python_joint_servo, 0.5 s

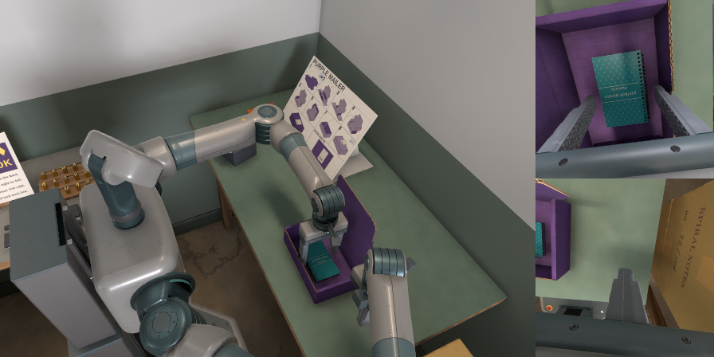R joints 106 61 -96 121 -79 93 -117, 498 -326 144, 0 0 -100, -6 -100 0, 0. L joints 90 8 -91 100 90 -89 -2, 523 -71 54, 0 0 -100, -100 6 0, 92. Torso joints 606. Base. Camera 118 -611 1118, 27 62 -74, 91 -41 -1
right.servo_j([1.844, 1.065, -1.668, 2.114, -1.386, 1.624, -2.036])
right.gripper.move(0.000)
left.servo_j([1.567, 0.142, -1.584, 1.751, 1.562, -1.558, -0.027])
left.gripper.move(0.092)
torso.move(0.606)
base.move(0.000, 0.000, 0.000)

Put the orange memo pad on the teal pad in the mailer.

right.servo_j([1.841, 1.065, -1.670, 2.116, -1.390, 1.621, -2.035])
left.servo_j([1.654, 0.348, -1.516, 1.926, 1.668, -1.622, 0.129])
torso.move(0.608)
